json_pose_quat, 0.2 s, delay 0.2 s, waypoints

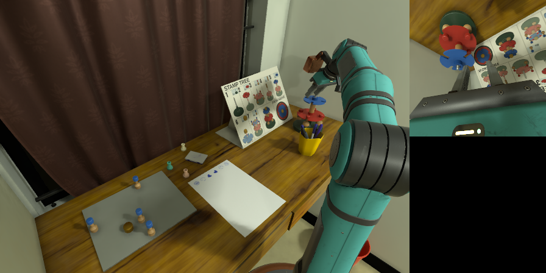R 305 -645 219, 42 -27 -86, 53 85 -1, 39. Camera 119 359 617, 52 -64 -56, -79 -61 -4
{"arm": {"position": [0.305, -0.645, 0.219], "rotation": [0.250, 0.265, 0.928, -0.076], "gripper": 0.039}}

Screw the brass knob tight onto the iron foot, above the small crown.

{"arm": {"position": [0.331, -0.527, 0.227], "rotation": [0.219, 0.204, 0.953, -0.046]}}
